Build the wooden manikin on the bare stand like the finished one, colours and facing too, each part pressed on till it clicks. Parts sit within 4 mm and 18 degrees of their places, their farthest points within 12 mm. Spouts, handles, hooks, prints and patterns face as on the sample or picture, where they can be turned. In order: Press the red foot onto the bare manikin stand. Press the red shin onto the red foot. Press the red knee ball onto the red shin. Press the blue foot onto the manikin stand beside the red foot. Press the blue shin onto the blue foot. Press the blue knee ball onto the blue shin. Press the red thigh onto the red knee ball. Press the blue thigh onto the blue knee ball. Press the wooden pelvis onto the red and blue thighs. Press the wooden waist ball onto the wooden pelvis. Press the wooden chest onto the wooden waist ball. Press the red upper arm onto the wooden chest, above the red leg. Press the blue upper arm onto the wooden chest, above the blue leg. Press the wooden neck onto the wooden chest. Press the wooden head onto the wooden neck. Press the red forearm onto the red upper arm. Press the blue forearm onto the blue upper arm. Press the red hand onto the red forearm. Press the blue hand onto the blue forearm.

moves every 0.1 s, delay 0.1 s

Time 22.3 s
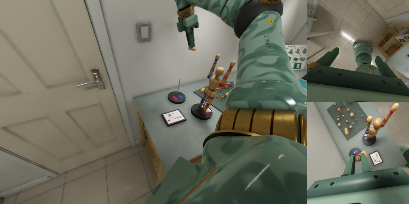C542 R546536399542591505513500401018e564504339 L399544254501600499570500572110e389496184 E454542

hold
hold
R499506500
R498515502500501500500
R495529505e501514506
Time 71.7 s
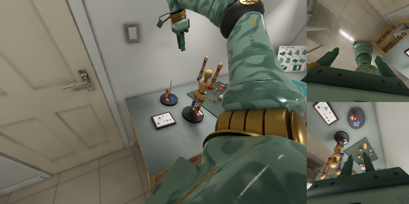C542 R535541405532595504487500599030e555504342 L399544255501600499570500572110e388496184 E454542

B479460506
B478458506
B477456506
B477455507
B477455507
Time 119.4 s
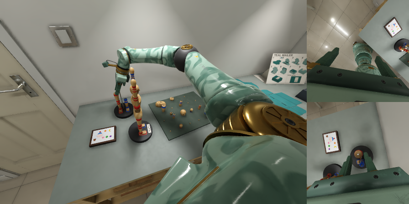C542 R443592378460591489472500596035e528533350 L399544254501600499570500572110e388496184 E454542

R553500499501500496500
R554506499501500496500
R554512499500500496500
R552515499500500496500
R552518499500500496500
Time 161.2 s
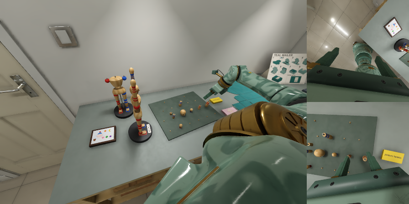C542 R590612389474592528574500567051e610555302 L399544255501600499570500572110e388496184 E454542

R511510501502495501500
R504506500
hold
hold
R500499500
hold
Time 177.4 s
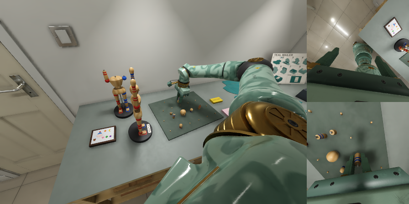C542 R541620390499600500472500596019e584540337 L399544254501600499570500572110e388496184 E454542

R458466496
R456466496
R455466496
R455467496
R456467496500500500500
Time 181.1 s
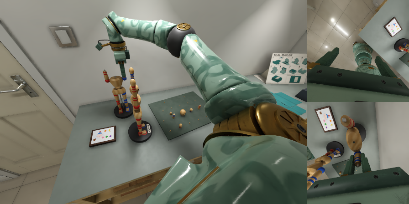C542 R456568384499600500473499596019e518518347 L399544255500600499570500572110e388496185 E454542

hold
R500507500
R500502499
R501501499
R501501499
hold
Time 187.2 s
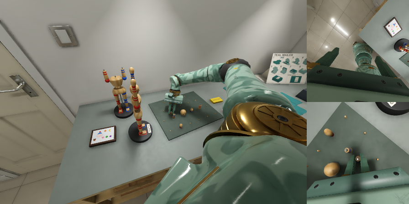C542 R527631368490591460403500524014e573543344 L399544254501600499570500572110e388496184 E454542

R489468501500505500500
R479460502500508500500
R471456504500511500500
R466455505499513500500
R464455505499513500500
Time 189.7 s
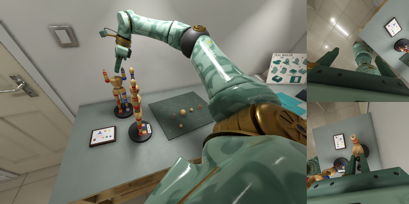C542 R448562381461591488472500596014e530520349 L399544254501600499570500572110e388496184 E454542

hold
hold
hold
hold
R497500498
R493502497
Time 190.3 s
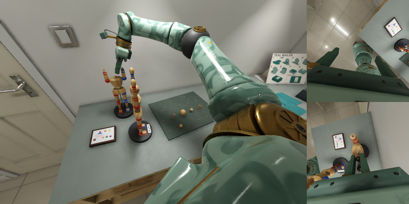C542 R448563381461591489472500596014e531520349 L399544254501600499570500572110e388496184 E454542

R490505497
R490507497
R494507498
R498507499
R500507499
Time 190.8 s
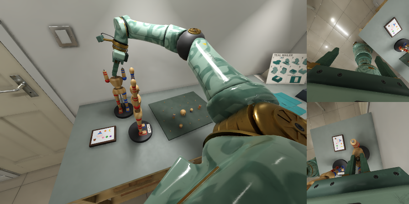C542 R444566380461591489472500596014e527522349 L399544254501600499570500572110e388496184 E454542

R500508499
R500507499
R500509500
R499511500
R499512500
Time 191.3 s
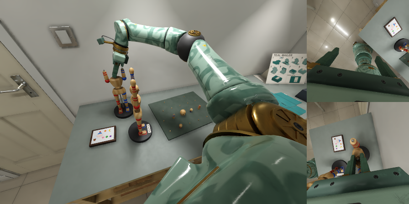C542 R443568380460591489472499596014e528523350 L399544255500600499570500572110e388496185 E454542

hold
hold
R500506500
R501502500
R501500499
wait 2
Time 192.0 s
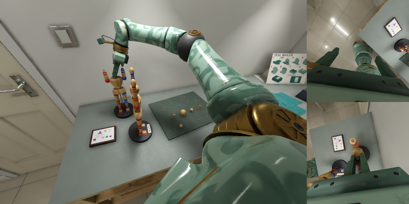C542 R444568380460591489472500596014e528523349 L399544254501600499570500572110e388496184 E454542

R500500499
R500500499500500500530
hold
hold
hold
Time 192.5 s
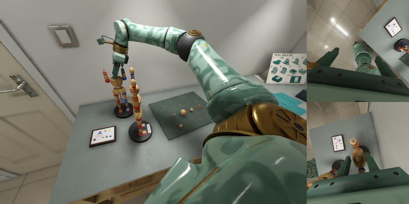C542 R444568379461591489472499596044e528523349 L399544254501600499570500572110e388496184 E454542

R501499500
R500493500
R501485500
R505472499
R511463498
R525463497500499499500
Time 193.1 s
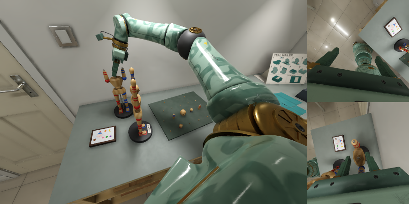C542 R445562379461591489472499596044e528520348 L399544254501600499570500572110e388496184 E454542

R538470495500499498500
R549488495501499497500
R552507494501498497500
R552521495500498497500
R550528495500498497500
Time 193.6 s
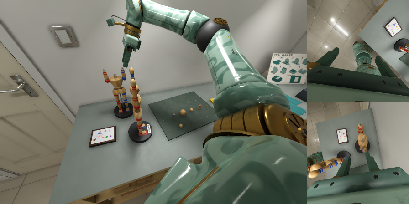C542 R464552377464593490471499596044e545516348 L399544254501600499570500572110e388496184 E454542

R547533495500498497500
R546535495500498498500
R545536495500498498500
R544535495500498498500
R544536495500498497500
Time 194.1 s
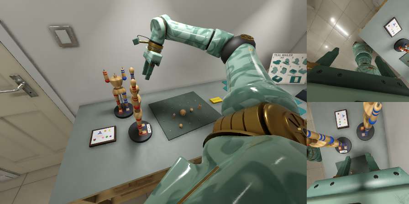C542 R488568375467594490468499595044e568526345 L399544254501600499570500572110e388496184 E454542

R543535495500498497500
R543535495
R543535495501499498500
R543535495501498498500
R544535495501498497500
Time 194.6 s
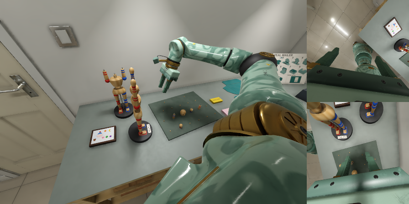C542 R511587372471595490465500594044e586537336 L399544254501600499570500572110e388496184 E454542

R543535496
R542535496501499498500e520514478
R542535496501498498500e519514478
R540534495501498498500e516513480
R535531496500499498500
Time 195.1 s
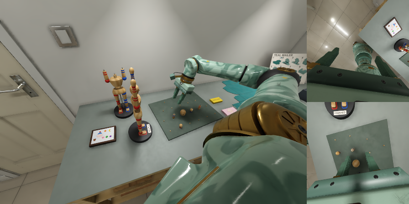C542 R534605370475596490462499593044e598544324 L399544255501600499570500572110e388496184 E454542

R527527497500499498500
R517519499
R509513499
hold
R501501500
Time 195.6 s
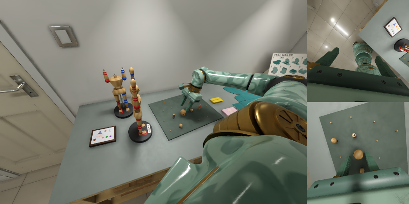C542 R546618368477597490460500592044e602547319 L399544254501600499570500572110e388496184 E454542

hold
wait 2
R500504500
R500510500
R501517500
R501521500
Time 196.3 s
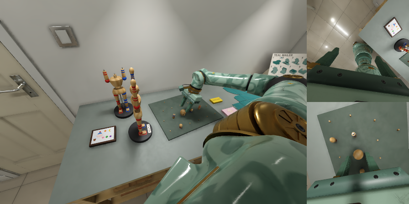C542 R546620368478597490461500592044e601547319 L399544255501600499570500572110e388496184 E454542

R500518500e495494508
R500512500
R500506500
hold
hold
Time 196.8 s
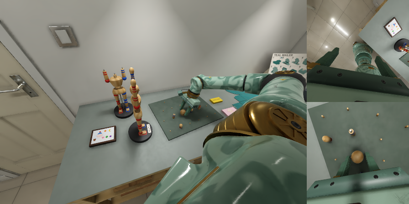C542 R546628368478597490460500592044e599545322 L399544254501600499570500572110e388496184 E454542

hold
R500499499501500500460
R500499499501500500460
R500500500500500500464
R500500500
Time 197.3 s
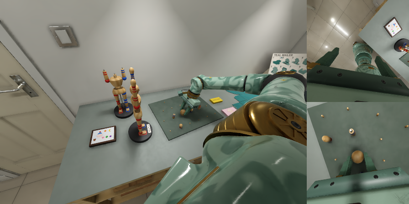C542 R546628368477597491461500592035e600545322 L399544254501600499570500572110e388496184 E454542

R500496500
R500491500
R495481500
R487471501500501500500
R477464502
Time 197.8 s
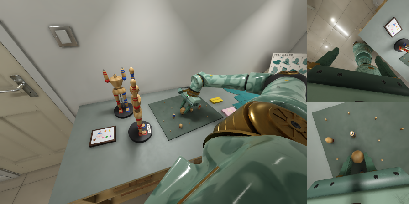C542 R545623369477597491461500592035e600545321 L399544254501600499570500572110e388496184 E454542

R467462503500501500500
R461462504500501500500
R459462505
R459463505500501500500
R459463505500502500500
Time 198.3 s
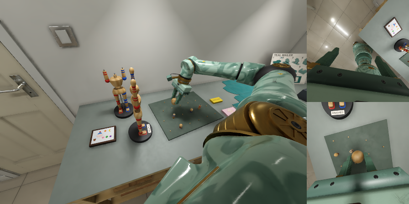C542 R527603371477597491463500593035e595541328 L399544254501600499570501572110e388496184 E454542

R459464504500502500500
R460464504500502500500
R460463505e469484521
R459463505500501500500e468481519
R458463505500502500500e466479518
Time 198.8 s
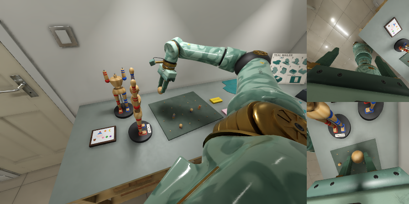C542 R505585374477597492466500594035e580536339 L399544255500600499570501572110e388496184 E454542

R459464504e463479514
R459463504500501500500
R460463505501501500500
R459464505501502501500
R459464505
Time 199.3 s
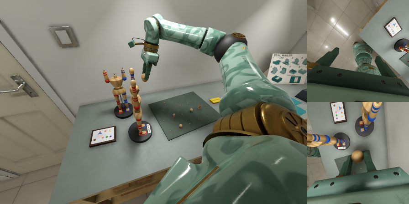C542 R483566377478597492468500595035e561524347 L399544255500600499570501572110e388496184 E454542

R458465504500502500500
R457466505
R455470505501502500500
R453476506501502501500
R459491505
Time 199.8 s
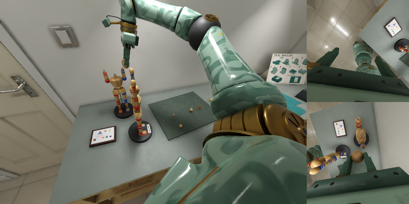C542 R463550380477597492471501596035e535513347 L399544255500600499570501572110e388496184 E454542

R471511504
R485521503
R495519502
R499511500
hold
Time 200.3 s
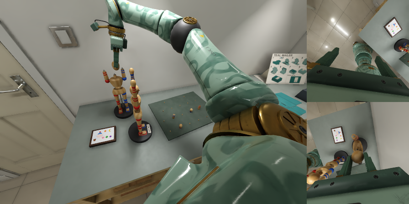C542 R449554381477597493472500596035e521515345 L399544255501600499570501572110e388496184 E454542

hold
hold
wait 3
R498501499
R495503498
R491505497
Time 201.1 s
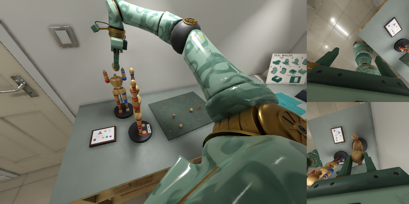C542 R449555381477597493472500596035e521515346 L399544255501600499570500572110e388496184 E454542

R491507497
R494507498
R498506499
R501507499
R501508499
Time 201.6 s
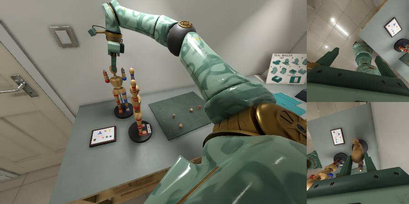C542 R445559380477597493472500596035e518517346 L399544255501600499570500572110e388496184 E454542

R500509500
R499509500
R499511500
R499513500
R500513501
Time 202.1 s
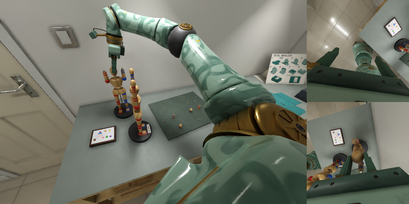C542 R445560381475597494472499596035e519519347 L399544255500600499570500572110e387497185 E454542

hold
hold
R500506500
R501501500
R501500499
hold
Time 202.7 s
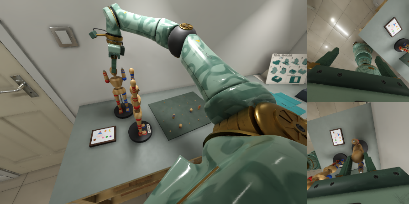C542 R445560380476597493472500596035e519518346 L399545255501600499570500572110e388496184 E454542

hold
R501500499500500500500
hold
hold
R500500499500500500510
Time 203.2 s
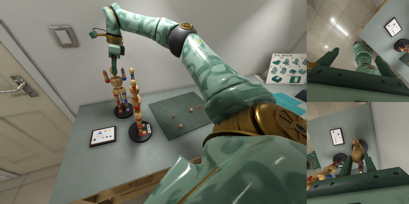C542 R445560380476597494472499596035e520518346 L399544255501600499570500572110e388496184 E454542

hold
hold
hold
R501498500
R501493500
R503486500
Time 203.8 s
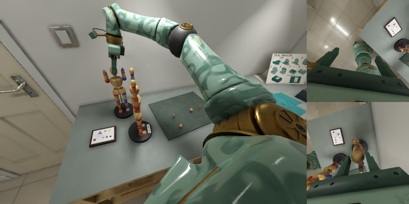C542 R445560380476597494472499596045e519518346 L399544255501600499570500572110e388496184 E454542

R516482500
R531484500499500501500
R546494501
R553506501499500501500
R555515501499500501500
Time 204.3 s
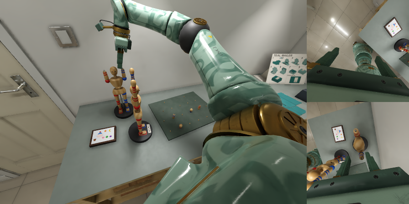C542 R456554380475597493472499596045e531516348 L399544255501600499570500572110e388496184 E454542

R554520500499500502500
R553523500499500502500
R552525501
R551527501499499501500
R550528501498499502500
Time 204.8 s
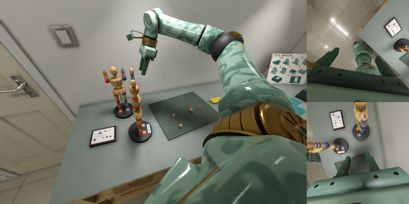C542 R484564381472596493472499596045e560525347 L399544255501600499570500572110e388496184 E454542

R550528501
R550527501499500502500
R550527500
R549526500499500502500
R549527501
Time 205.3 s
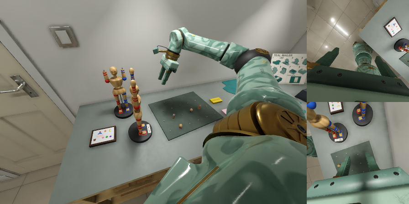C542 R510578381468594491472499596045e582535338 L399544255501600499570500572110e388496184 E454542

R549527501499500502500
R549527501e523514478
R550527501500500501500e521515477
R550527502500500502500e519513479
R549527501499500502500e515509482
